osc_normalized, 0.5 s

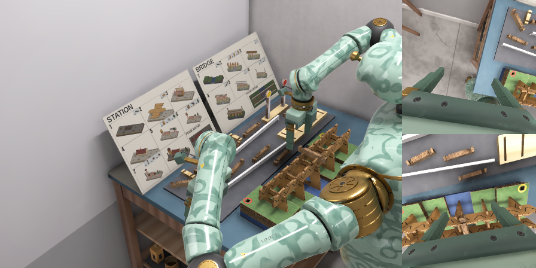R 428 -160 148, 0 1 -100, 0 -100 -1, 98. L 426 300 204, 21 0 -98, -1 -100 0, 110. Base. Camera -144 908 1037, 55 -59 -59, -75 -66 -5

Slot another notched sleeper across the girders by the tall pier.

[0.392, -0.148, -0.426, -0.013, 0.000, 0.063, -1.00, 0.000, 0.000, 0.000, 0.000, 0.000, 0.000, -1.00, 0.000, 0.000, 0.000]
